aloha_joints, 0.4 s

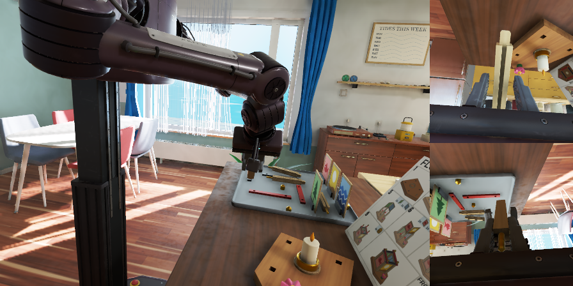R joints 40 62 -55 105 -60 15 33, 428 -137 223, -1 71 -70, -100 -1 0, 20. L joints 50 29 -74 95 -49 -7 46, 429 -97 190, 0 -71 -70, 100 0 0, 36. Torso joints 939. Base. Camera 404 -768 422, -13 96 -25, 99 15 7
[0.873, 0.502, -1.292, 1.662, -0.850, -0.119, 0.800, 0.33, 0.695, 1.080, -0.961, 1.837, -1.042, 0.256, 0.568, 0.18, 0.939, 0.000, 0.000, 0.000]

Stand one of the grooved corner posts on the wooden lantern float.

[0.906, 0.601, -1.257, 1.777, -0.943, -0.120, 0.871, 0.33, 0.737, 1.105, -0.970, 1.785, -1.115, 0.301, 0.489, 0.09, 0.939, 0.000, 0.000, 0.000]
